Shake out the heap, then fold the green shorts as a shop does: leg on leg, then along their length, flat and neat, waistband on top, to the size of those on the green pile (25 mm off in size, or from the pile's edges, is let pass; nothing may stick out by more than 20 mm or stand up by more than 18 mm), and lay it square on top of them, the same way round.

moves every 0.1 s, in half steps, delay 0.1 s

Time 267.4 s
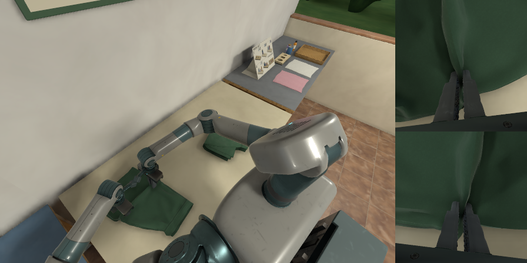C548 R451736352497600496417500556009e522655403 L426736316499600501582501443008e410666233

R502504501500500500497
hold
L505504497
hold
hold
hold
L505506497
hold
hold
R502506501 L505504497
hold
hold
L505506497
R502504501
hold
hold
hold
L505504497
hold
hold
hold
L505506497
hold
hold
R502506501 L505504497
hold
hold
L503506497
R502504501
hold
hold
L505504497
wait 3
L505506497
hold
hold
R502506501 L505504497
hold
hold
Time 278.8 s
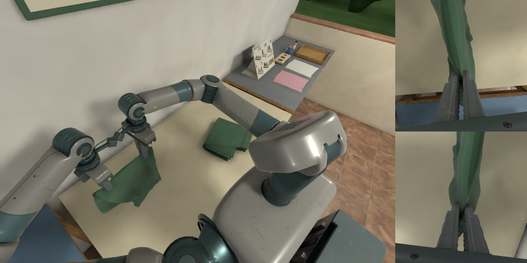C548 R451663353497600496417500556008e519611407 L426663316500600500582500443007e398619240

hold
hold
hold
hold
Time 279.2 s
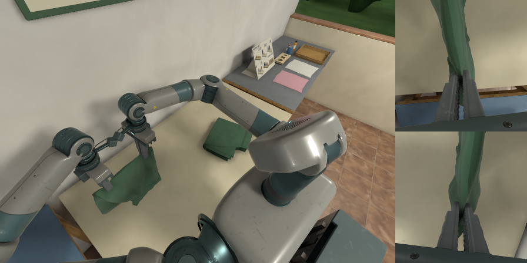C548 R451663353497600496417500556008e519611407 L426663316500600500582500443007e398619240

hold
hold
hold
hold
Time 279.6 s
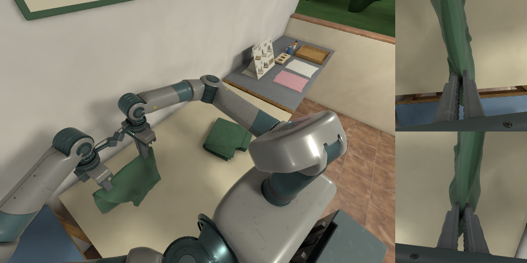C548 R451663353497600496417500556008e519611407 L426663316500600500582500443007e398619240

hold
hold
hold
hold
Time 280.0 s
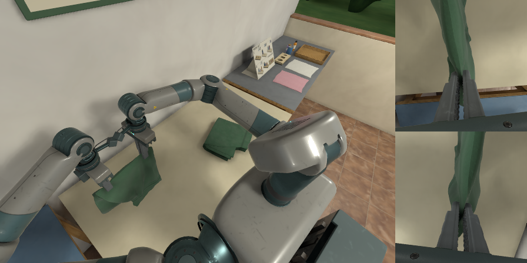C548 R451663353497600496417500556008e519611407 L426663316500600500582500443007e398619240

hold
hold
B500498500
B500492502
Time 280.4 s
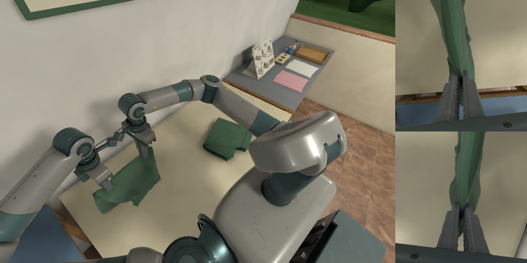C548 R451663353497600496417500556008e519611407 L426663316500600500582500443007e398619240

R504496501 B500483504
L508496502 B500474506
B500466508
B500458510
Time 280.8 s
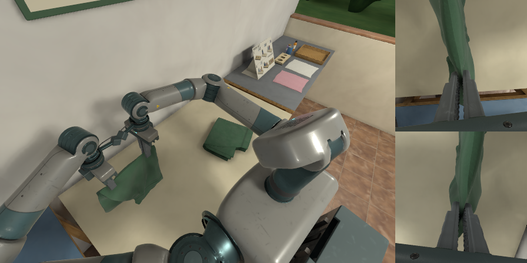C548 R455663355498600496417500556008e523611411 L430663319501600500583500444007e403619243

B500451512
B500445513
B500439514
B500435515
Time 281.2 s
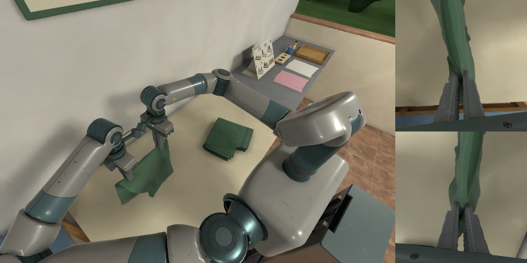C548 R468663365497600496415500553008e534611423 L445663328500600500585500447007e420619251

B500432516
B500430516
B500429517
B501429517
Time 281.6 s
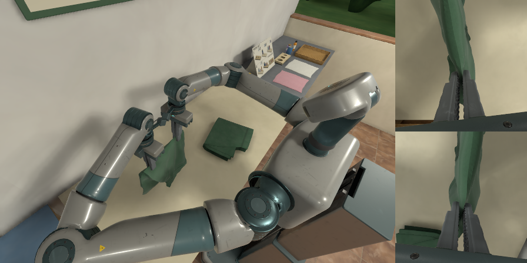C548 R486663380498600496413500549008e549611441 L465663342500600500587500451007e443619264

B501431516
B500433515
B500437515
B500442514
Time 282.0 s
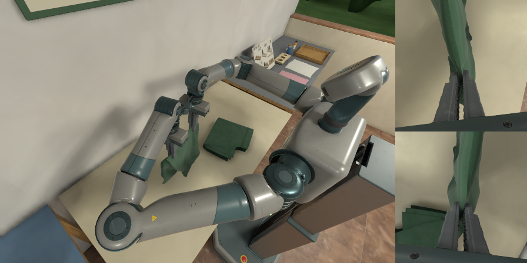C548 R504663397498600496410500544008e563611460 L484663357500600500589500455007e467619277

B500448512
B500454510
B500462509
B500470508
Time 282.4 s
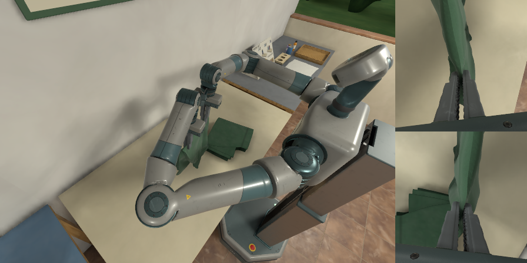C548 R517663409498600495409500541008e574611474 L499663369500600500591500459007e484619289

B500478505
B500487503
hold
hold
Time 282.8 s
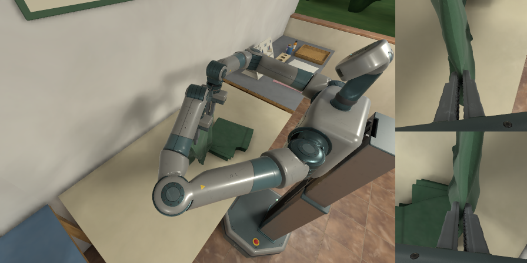C548 R523663415498600495408500540008e578611481 L505663375500600500592500460007e492619294

B500500500
hold
hold
hold
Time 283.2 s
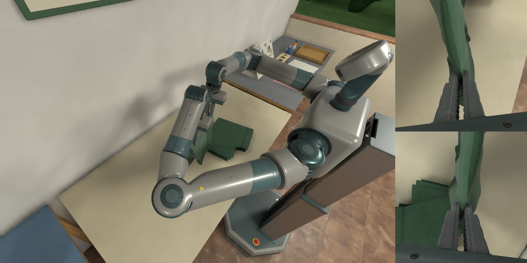C548 R522663414498600496408500539008e578611481 L504663374500600500592500460007e492619294

hold
hold
hold
hold
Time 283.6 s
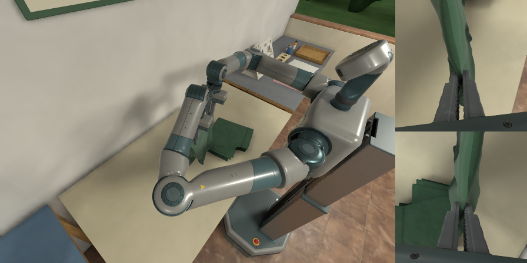C548 R522663415498600495408500540008e578611482 L505663374500600500592500460007e492619294

hold
hold
hold
hold
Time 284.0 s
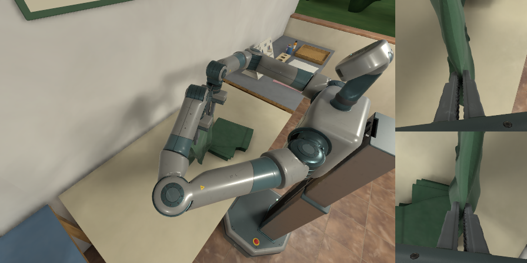C548 R522663415498600496408500539008e578611482 L505663374500600500592500460007e492619294

hold
hold
hold
hold
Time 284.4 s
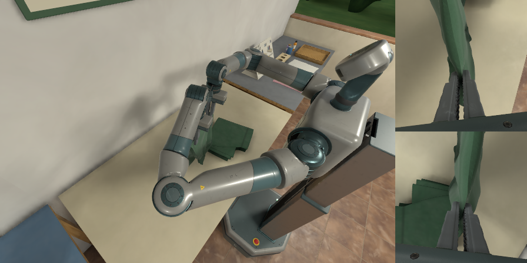C548 R522663415498600496408500540008e578611482 L505663374500600500592500460007e492619294

hold
hold
hold
hold
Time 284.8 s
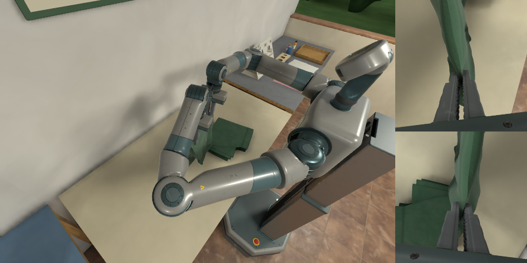C548 R522663415498600495408500539008e578611482 L505663374500600500592500460007e492619294

hold
hold
R517498505e497502497 L517498505e498490508
R534498511e513504520 L534498511498500499500e495480511
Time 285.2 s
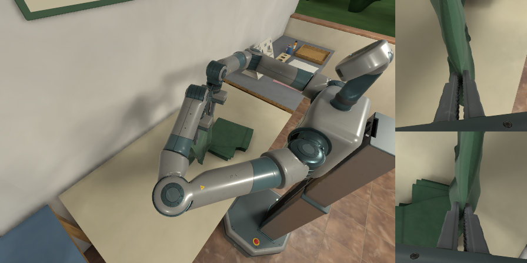C548 R522663415498600496408500540008e578611482 L505663374500600500592500460007e492619294

R553496518499500498500 L553496518499500498500e492478529
R566496524497500497500 L564494523
R572496525497500495500 L570496525499500496500
R572496525 L572496524
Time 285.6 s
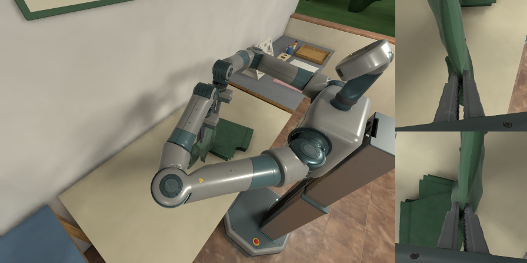C548 R531663418499600495408501540008e582611487 L513663378501600500592499460007e491616298

R570496525499500496500 L572496524497500495500
R572496525497500495500 L572496524
R572496525 L572496525497500495500
R574496526497500495500 L572496525
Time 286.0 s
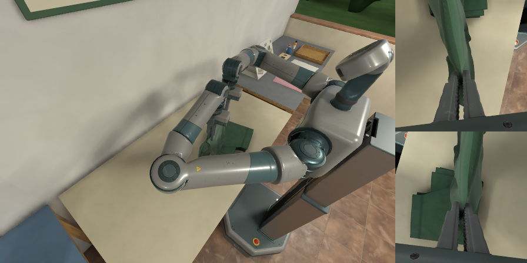C548 R543663423501600494408503540008e588612495 L526663382503600498592496460007e488615308

R572496525500498494500 L574496526497500495500
R572496525500498494500 L572498524499500496500
R572496525 L572498524499500496500
R572498525497500495500 L572498524499500496500
